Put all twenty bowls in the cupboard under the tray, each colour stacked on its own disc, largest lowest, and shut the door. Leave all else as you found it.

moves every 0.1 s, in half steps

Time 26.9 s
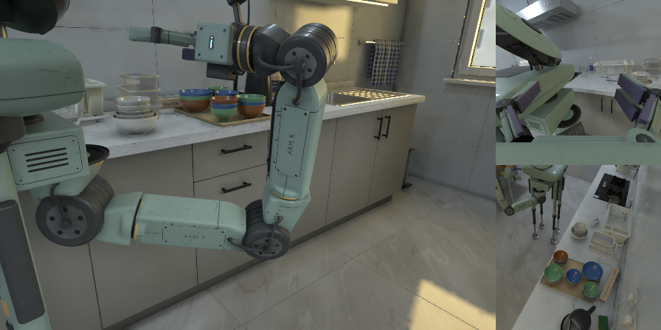C519 R466496398410496544543512590120e513584398

R474518574500522476500e494508388
R486530575498520478500e488504391
R498540574496518482500e480506389
R510550567497516486500e472508390
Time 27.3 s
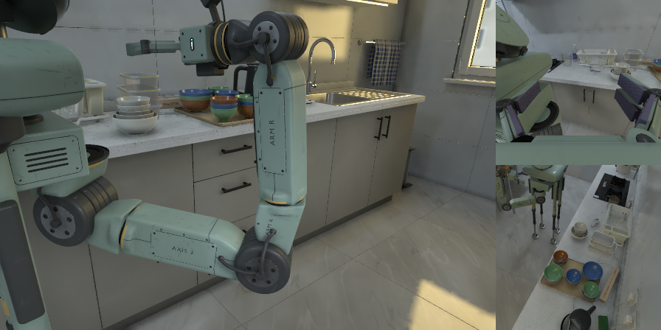C519 R462502414418512555556505583120e511585375

R519558561497514488500e467508396
R527564552497514490500e461508401
R532570543497512492500e455506403
R535574535497512494500e450506406
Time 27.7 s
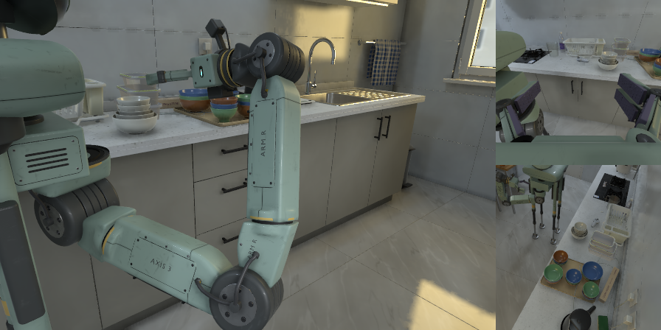C519 R467516426424519562564502577120e503587354

R534574525500512496500e446506414
R534574519500512498500e445508422
R533572511500510500500e446508430
R528566504502508502500e446506438
